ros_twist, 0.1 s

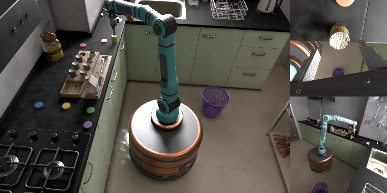R 485 502 934, 0 0 -100, 95 32 0, 74. Base. Camera -1121 21 1953, 68 9 -73, 15 -99 2

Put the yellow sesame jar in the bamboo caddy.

twist: {linear: {x: 0.001, y: 0.008, z: -0.056}, angular: {x: 0.00, y: 0.00, z: 0.00}}
gripper: {position: 0.074}
cmd_vel: {linear: {x: 0.000, y: 0.000}, angular: {z: 0.00}}
